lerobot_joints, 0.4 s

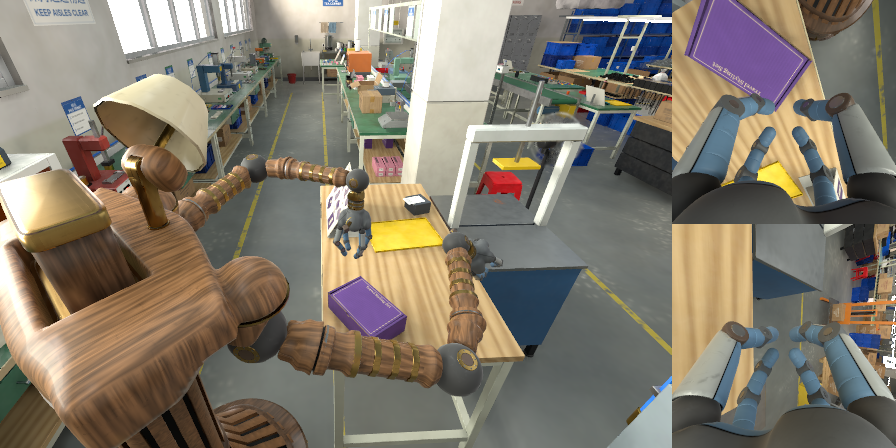R joints 55 76 -81 90 36 -64 117, 948 -447 229, 76 -19 -62, 5 -94 35, 29, tips 0 -25 179, 24 0 179, 0 24 179, -25 0 179. L joints 20 97 -88 93 105 -90 51, 644 -44 252, -12 -5 -99, -92 38 10, 45, tips 0 32 179, 32 0 179, 0 -32 179, -32 0 179. Torso joints 283. Base. Camera -132 -674 1019, 62 57 -54, 68 -74 0
{"right_j1.pos": 55.4, "right_j2.pos": 75.8, "right_j3.pos": -81.0, "right_j4.pos": 90.0, "right_j5.pos": 36.1, "right_j6.pos": -64.1, "right_j7.pos": 116.9, "right_grip.pos": 15, "right_thumb_x.pos": 0.0, "right_thumb_y.pos": -24.6, "right_thumb_z.pos": 179.1, "right_index_x.pos": 24.4, "right_index_y.pos": -0.2, "right_index_z.pos": 178.6, "right_middle_x.pos": -0.1, "right_middle_y.pos": 24.5, "right_middle_z.pos": 178.8, "right_ring_x.pos": -25.0, "right_ring_y.pos": 0.1, "right_ring_z.pos": 179.1, "left_j1.pos": 20.3, "left_j2.pos": 97.4, "left_j3.pos": -88.2, "left_j4.pos": 92.7, "left_j5.pos": 105.0, "left_j6.pos": -90.4, "left_j7.pos": 50.9, "left_grip.pos": 23, "left_thumb_x.pos": 0.0, "left_thumb_y.pos": 32.1, "left_thumb_z.pos": 178.8, "left_index_x.pos": 31.7, "left_index_y.pos": 0.1, "left_index_z.pos": 179.0, "left_middle_x.pos": -0.3, "left_middle_y.pos": -32.2, "left_middle_z.pos": 178.7, "left_ring_x.pos": -32.0, "left_ring_y.pos": -0.2, "left_ring_z.pos": 179.2, "t1.pos": 282.9, "forward.pos": 0.0, "left.pos": 0.0, "turn_left.pos": 0.0}

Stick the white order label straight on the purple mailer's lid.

{"right_j1.pos": 55.4, "right_j2.pos": 75.8, "right_j3.pos": -81.0, "right_j4.pos": 90.1, "right_j5.pos": 36.1, "right_j6.pos": -64.2, "right_j7.pos": 116.9, "right_grip.pos": 15, "right_thumb_x.pos": 0.0, "right_thumb_y.pos": -24.7, "right_thumb_z.pos": 179.1, "right_index_x.pos": 24.7, "right_index_y.pos": -0.2, "right_index_z.pos": 178.7, "right_middle_x.pos": -0.1, "right_middle_y.pos": 24.4, "right_middle_z.pos": 178.5, "right_ring_x.pos": -25.0, "right_ring_y.pos": 0.1, "right_ring_z.pos": 178.4, "left_j1.pos": 20.3, "left_j2.pos": 97.4, "left_j3.pos": -88.1, "left_j4.pos": 92.8, "left_j5.pos": 105.0, "left_j6.pos": -90.4, "left_j7.pos": 50.9, "left_grip.pos": 23, "left_thumb_x.pos": 0.0, "left_thumb_y.pos": 32.2, "left_thumb_z.pos": 178.8, "left_index_x.pos": 31.8, "left_index_y.pos": 0.1, "left_index_z.pos": 179.0, "left_middle_x.pos": -0.4, "left_middle_y.pos": -32.3, "left_middle_z.pos": 178.7, "left_ring_x.pos": -32.1, "left_ring_y.pos": -0.2, "left_ring_z.pos": 179.2, "t1.pos": 283.0, "forward.pos": 72.3, "left.pos": 60.7, "turn_left.pos": 2.7}
